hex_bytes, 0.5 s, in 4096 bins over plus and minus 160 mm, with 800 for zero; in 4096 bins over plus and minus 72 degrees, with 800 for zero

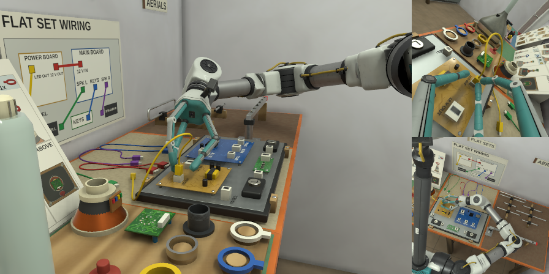R -56 237 609, -18 50 -85, -98 -11 14, 21, tips 0 -33 201, 2 5 198, -13 1 202. Base. Camera 1042, 0 29 96, 100 -1 0

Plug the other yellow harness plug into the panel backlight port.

7C098267181E67D7A6E038008327F287A7FC82680E7D67F6800800800
